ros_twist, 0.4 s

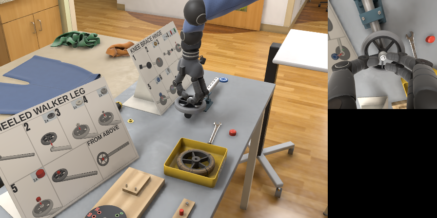R 799 -246 916, -1 0 -100, -99 13 1, 13, tips 0 -19 158, 15 18 160, -15 17 160. Base. Camera 116 740 1585, 55 -66 -51, -77 -64 1

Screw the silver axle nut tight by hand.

twist: {linear: {x: -0.011, y: -0.003, z: 0.001}, angular: {x: 0.04, y: 0.00, z: 1.85}}
gripper: {position: 0.013}
thumb: {thumb_x: 0.000, thumb_y: 0.000, thumb_z: 0.000}
index: {index_x: 0.000, index_y: 0.000, index_z: 0.000}
middle: {middle_x: 0.000, middle_y: 0.000, middle_z: 0.000}
cmd_vel: {linear: {x: 0.000, y: 0.000}, angular: {z: 0.000}}
